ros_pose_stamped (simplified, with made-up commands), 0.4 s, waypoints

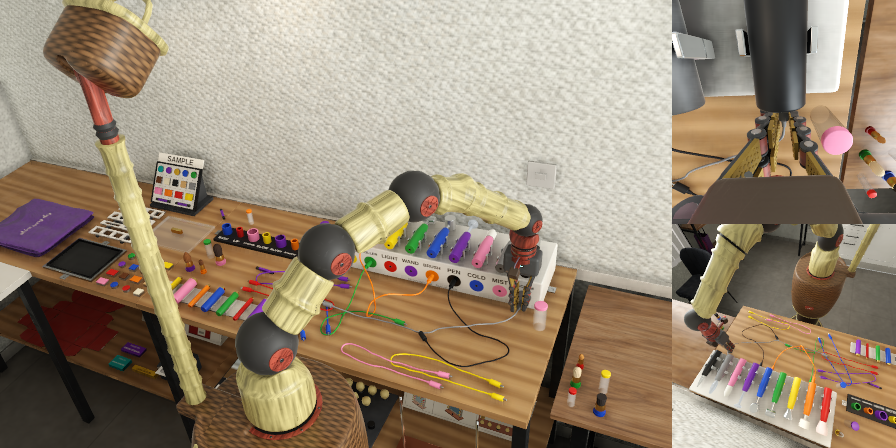R 682 -358 56, -1 0 -100, 2 -100 0, 12. Base. Camera -702 -671 1319, 70 44 -57, 46 -88 -11
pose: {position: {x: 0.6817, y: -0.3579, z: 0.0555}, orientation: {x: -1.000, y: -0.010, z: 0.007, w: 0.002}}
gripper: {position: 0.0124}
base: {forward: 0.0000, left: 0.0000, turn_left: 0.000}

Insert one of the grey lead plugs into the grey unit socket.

pose: {position: {x: 0.6882, y: -0.3572, z: 0.0565}, orientation: {x: -1.000, y: -0.010, z: 0.007, w: 0.001}}
gripper: {position: 0.0005}
